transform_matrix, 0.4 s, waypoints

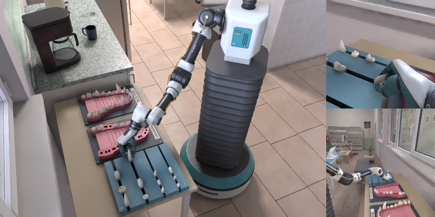R 644 -387 18, 34 28 -90, 65 -76 1, 5, tips 15 32 124, 16 61 125, 7 44 71, -10 40 63, -21 39 57. Base. Camera 1384 38 1145, -68 -23 -69, -32 95 0
matrix: 0.673 0.655 0.343 0.644 0.592 -0.756 0.280 -0.387 0.443 0.015 -0.896 0.018; gripper: 0.005; thumb: 0.015 0.032 0.124; index: 0.016 0.061 0.125; middle: 0.007 0.044 0.071; ring: -0.010 0.040 0.063; little: -0.021 0.039 0.057
base: 0.000 0.000 0.000

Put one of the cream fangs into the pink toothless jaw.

matrix: 0.660 0.671 0.337 0.641 0.606 -0.741 0.289 -0.388 0.443 0.013 -0.896 0.044; gripper: 0.000; thumb: 0.015 0.041 0.122; index: 0.017 0.053 0.123; middle: 0.007 0.044 0.067; ring: -0.010 0.040 0.059; little: -0.021 0.039 0.054
